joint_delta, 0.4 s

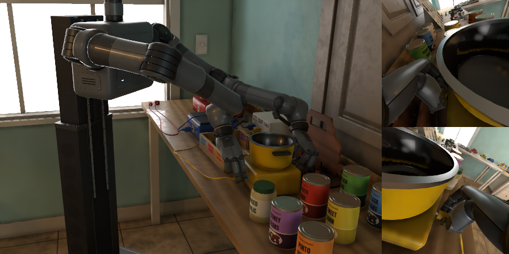R joints 85 26 -101 84 -124 84 -31, 536 -25 45, 19 10 -98, 52 -86 1, 13, tips 12 32 122, 25 61 124, 6 63 125, -14 43 56. L joints 47 27 -38 63 69 -56 0, 688 90 49, -22 -29 -93, -87 49 5, 0, tips 24 -44 81, 24 -52 125, 6 -44 75, -13 -40 67. Torso joints 709. Base. Camera 892 -1110 574, -42 85 -31, 90 44 1

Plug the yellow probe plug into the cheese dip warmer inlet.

R494471516451525527503487t514549468i498474488m500472484r500500500 L491497496520505493506500t500500500i499519493m500500501r500500501 B500500500
